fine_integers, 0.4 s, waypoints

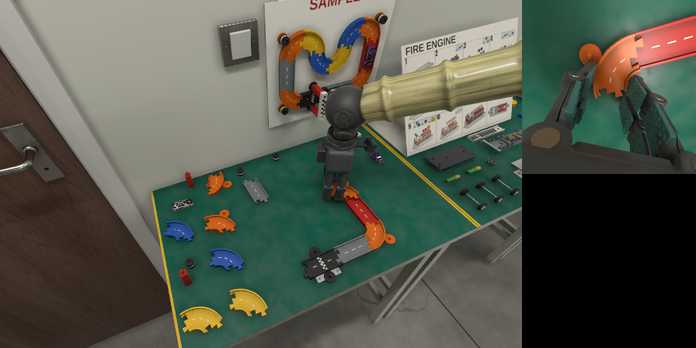R 703 -114 29, -2 -1 -100, -94 33 1, 41. Base. Camera 260 127 583, 69 -9 -72, -18 -98 -5
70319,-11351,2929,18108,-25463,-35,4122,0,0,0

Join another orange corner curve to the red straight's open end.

70255,-11374,2589,18112,-25475,-37,3680,-6,0,-2
